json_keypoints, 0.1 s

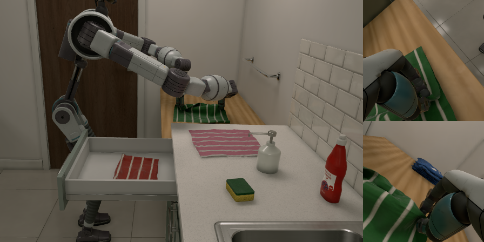R 841 6 868, 12 34 -93, 16 92 36, 0, tips 23 50 151, 30 70 154, 6 70 153. L 575 76 871, 10 35 -93, 15 92 36, 0, tips 21 -51 151, 29 -70 154, 6 -67 153. Base. Camera 95 -2014 1503, 22 92 -33, 98 -22 5
{"right": {"points": [826.1, -35.1, 979.8, 839.1, -3.2, 864.4, 842.3, 15.2, 871.7], "thumb": [22.9, 49.7, 151.5], "index": [30.0, 70.3, 153.6], "middle": [5.7, 70.1, 153.2]}, "left": {"points": [563.6, 34.1, 982.3, 576.7, 85.4, 874.1, 573.8, 67.0, 866.9], "thumb": [21.5, -51.2, 151.4], "index": [29.3, -69.8, 153.6], "middle": [5.8, -67.4, 152.6]}, "base": [0.0, 0.0, 0.000]}

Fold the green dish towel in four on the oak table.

{"right": {"points": [826.8, -34.8, 977.5, 838.9, -1.4, 862.5, 842.1, 16.9, 869.9], "thumb": [22.8, 55.6, 149.5], "index": [29.7, 65.5, 152.2], "middle": [5.8, 68.7, 152.5]}, "left": {"points": [563.3, 36.5, 979.0, 576.7, 88.7, 871.3, 573.8, 70.4, 863.9], "thumb": [22.8, -57.2, 149.5], "index": [29.2, -64.3, 151.6], "middle": [5.8, -67.7, 152.3]}}
